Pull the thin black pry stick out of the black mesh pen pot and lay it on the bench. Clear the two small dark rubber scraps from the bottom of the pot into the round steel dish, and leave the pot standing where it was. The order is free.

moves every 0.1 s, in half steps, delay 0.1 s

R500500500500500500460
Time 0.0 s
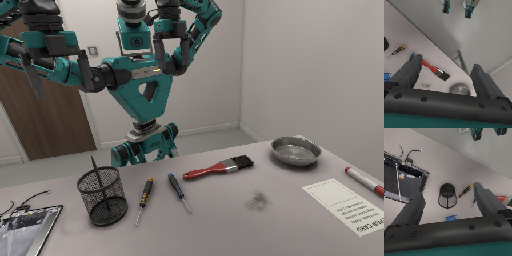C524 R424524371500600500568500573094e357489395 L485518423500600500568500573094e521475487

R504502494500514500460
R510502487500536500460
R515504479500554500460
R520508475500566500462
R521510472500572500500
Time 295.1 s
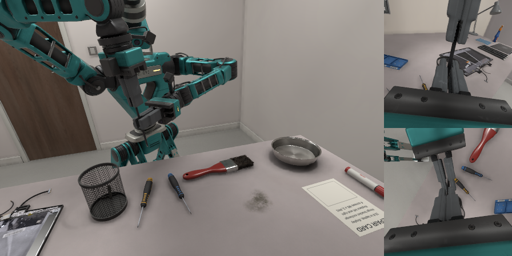C524 R463535375508599513584500446005e387478386 L462548373449509414414500551006e538531475

L502500499500500500497
hold
hold
L500500500500500500505
hold
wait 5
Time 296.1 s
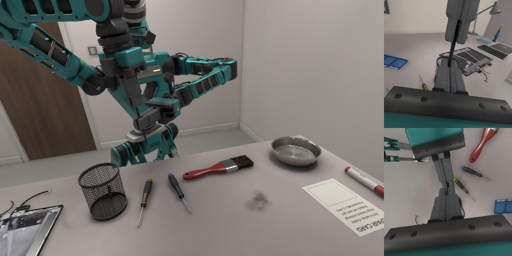C524 R463535375508599513584500446005e387478386 L462548373449509414414500551005e538531475

hold
hold
R500500500500500500510
R500500500500500500509
hold
hold
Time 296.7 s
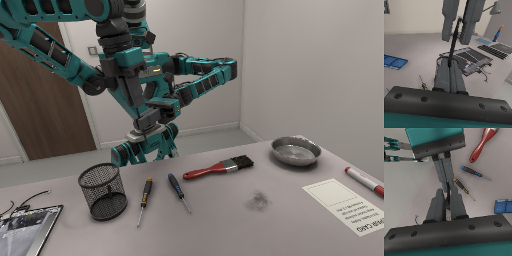C524 R463535375508599513584500446014e387478386 L462548373449509414414500551005e538531475

R494502491500502500500
R486506476500504500500
R480508467501512502500 L500500500
R478508468500524504500
R482508471500532506500
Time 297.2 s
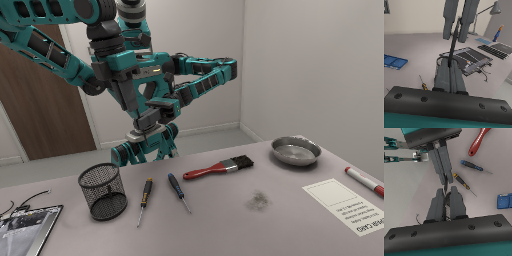C524 R459536369508599513578502437014e385480385 L462548373449509414414500551005e538531475

R485510474500534506500
R486512476500536506500
R485510478500536506500
R485508480502536506500
R487510479502536506500
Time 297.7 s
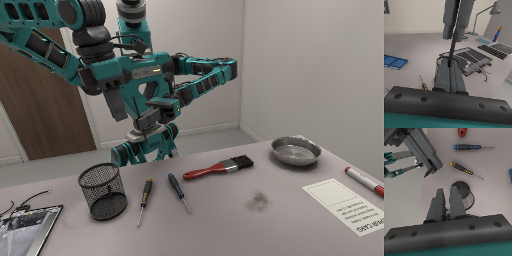C524 R455539362506599512552507415014e384479386 L462548373449509414414500551005e538531475

R487512479500534506500
R488510481501534508500
R489508483500536506500
R489512483500536506500
R490512485500534506500e496512491
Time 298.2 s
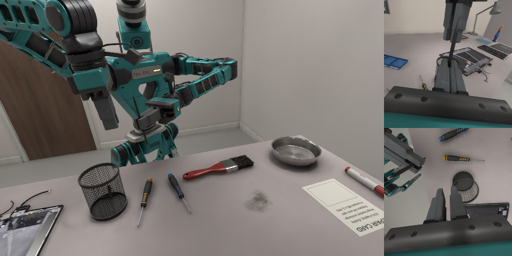C524 R451542357503599511516510402014e386478386 L462548373449509414414500551005e538531475

R490512485500536506500e496516489
R490512485502536506500
R490510487500536506500
R492510486500536506500
R492512486500534506500
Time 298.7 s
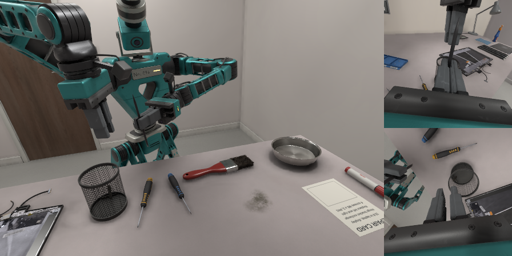C524 R449545353502599511484511402014e386480385 L462548373449509414414500551005e538531475

R490514487502534506500e500512489
R491512489502536506500e496516489
R491514489500536506500e502506495
R492514490501534508500
R494512490500534506500
